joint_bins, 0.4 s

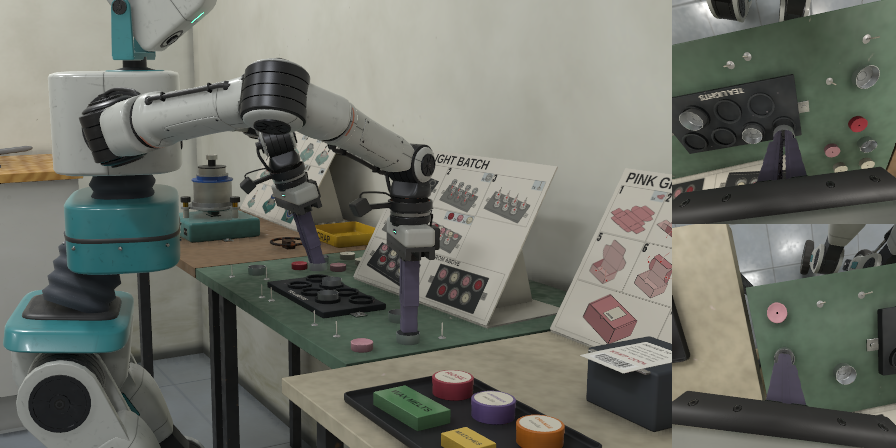R joints 107 46 -125 92 -78 67 -140, 495 -289 830, 0 0 -100, 0 100 0, 0. L joints 86 31 -95 124 -114 92 -72, 405 106 852, 30 8 -95, -26 97 0, 6. Torso joints 320. Base. Camera 146 -1644 1242, 17 97 -18, 99 -17 -1

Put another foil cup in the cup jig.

124 127 127 127 125 124 129 4 121 128 121 126 118 123 129 18 128 128 128 128
